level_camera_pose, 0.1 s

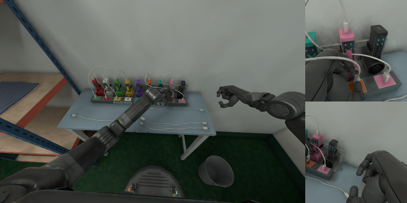R 331 390 344, -37 90 25, 5 -24 97, 13, tips 17 28 107, 17 67 108, 6 44 74, -10 40 66, -21 39 59. L 132 513 476, 61 79 4, -1 6 -100, 4, tips 19 -33 107, 18 -59 108, 6 -45 62, -10 -44 55, -22 -42 51. Base. Camera 579, 0 76 65, 100 0 0
R583598336463590525505476597013t500500500i500500500m500500500r500500500l500500500 L533628369561579504499506400004t500500500i500500500m500500500r500500500l500500500 B500500500

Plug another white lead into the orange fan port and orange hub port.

Rt501500500m500500499 L533628369561579504499506400000t500491495i502509495r500501500
